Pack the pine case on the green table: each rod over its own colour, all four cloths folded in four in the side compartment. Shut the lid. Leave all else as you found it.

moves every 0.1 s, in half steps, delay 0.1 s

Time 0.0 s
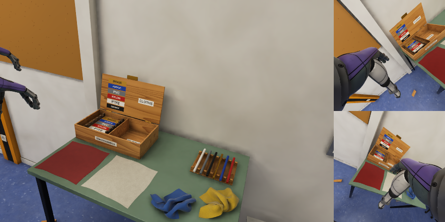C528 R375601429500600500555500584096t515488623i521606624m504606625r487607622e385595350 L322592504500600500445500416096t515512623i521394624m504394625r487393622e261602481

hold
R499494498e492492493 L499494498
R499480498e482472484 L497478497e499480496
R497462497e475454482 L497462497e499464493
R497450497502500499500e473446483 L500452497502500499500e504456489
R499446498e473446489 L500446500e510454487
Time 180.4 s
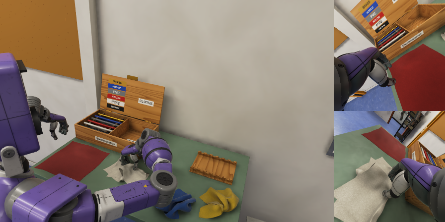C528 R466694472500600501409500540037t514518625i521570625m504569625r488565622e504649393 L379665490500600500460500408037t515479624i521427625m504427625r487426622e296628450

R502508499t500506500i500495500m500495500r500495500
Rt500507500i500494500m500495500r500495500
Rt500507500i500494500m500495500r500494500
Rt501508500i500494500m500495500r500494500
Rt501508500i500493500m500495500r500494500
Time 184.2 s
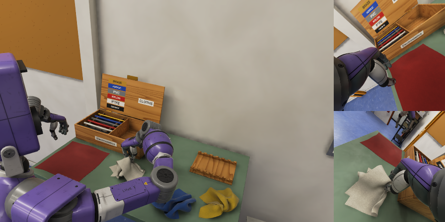C528 R466682471500600500409499540001t515534624i522549625m504550626r487547621e504644394 L379665490500600500460500408037t515479624i521427625m504427625r487426622e296628450

hold
hold
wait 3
R500492500
R500484500
R498474501e500480503
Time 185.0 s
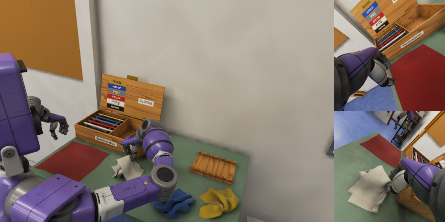C528 R466680471500600500409500540001t515534624i522549625m504550626r487547621e504643394 L379665490500600500460500408037t515479624i521427625m504427625r487426622e296628450

R497468500497498500500
R499464498
R500462500500500500500
R500464500
R500464500
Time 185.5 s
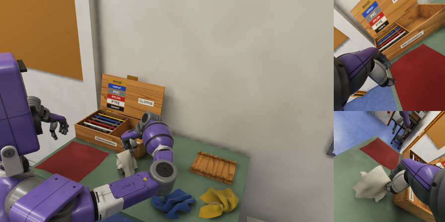C528 R466671471500600499408500540001t515534624i522549625m504550626r487547621e504639395 L379665490500600500460500408037t515479624i521427625m504427625r487426622e296628450

R500464500
R499466498
R499464498
R500464500
R500472500
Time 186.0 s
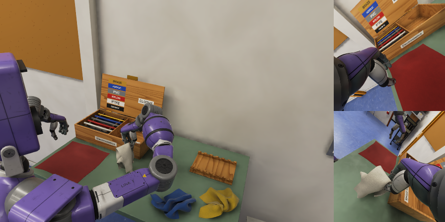C528 R465662471500600500408500540001t515534624i522549625m504550626r487547621e503635396 L379665490500600500460500408037t515479624i521427625m504427625r487426622e296628450

R500480500
R500490500
hold
hold
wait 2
R497502493
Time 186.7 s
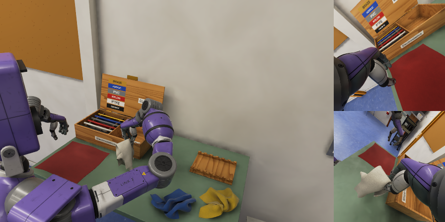C528 R465657471500600499408500540001t515534624i522549625m504550626r487547621e502633397 L379665490500600500460500408037t515479624i521427625m504427625r487426622e296628450

R493506485
R490510478e512500483
R489514473
R489516470
R490520472
